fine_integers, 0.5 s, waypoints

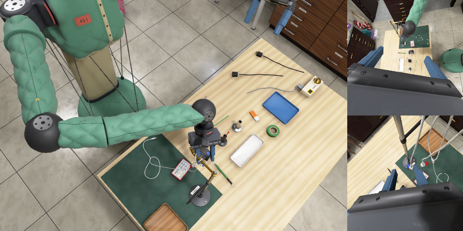R 910 19 270, 52 -26 -81, -44 -90 0, 44. L 743 329 646, 27 -69 -67, -92 2 -39, 110. Camera 1061 -299 1292, -33 29 -90, 61 79 4
90960,1893,26970,27920,-6463,8979,4379,74252,32850,64568,16974,-20463,11221,11000

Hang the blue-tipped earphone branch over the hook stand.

82042,4345,27796,29118,-5184,7586,4379,74251,32834,64570,16960,-20460,11225,11000
